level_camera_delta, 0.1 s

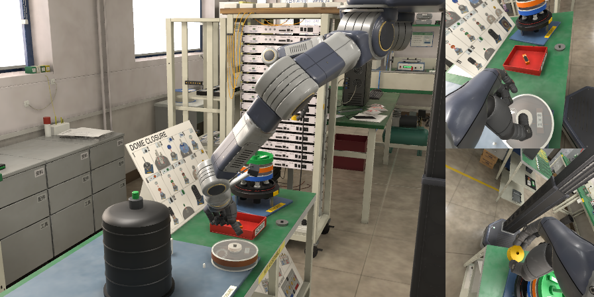R 274 323 1761, 0 100 0, 71 0 -70, 24, tips 15 25 124, 24 63 125, 6 64 125, -10 43 56, -22 42 51. L 37 522 1176, 36 93 10, 26 0 -97, 26, tips 16 -18 106, 16 -76 107, 6 -43 74, -10 -40 66, -22 -39 60. Base. Camera 611, 0 25 97, 100 0 0

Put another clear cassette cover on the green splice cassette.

R500500500500500500485t502517496i498489496m500494498r500500500l500500500 L498520486500497501501t500500500i500500500m500500499r500500500l501500500 B500500500
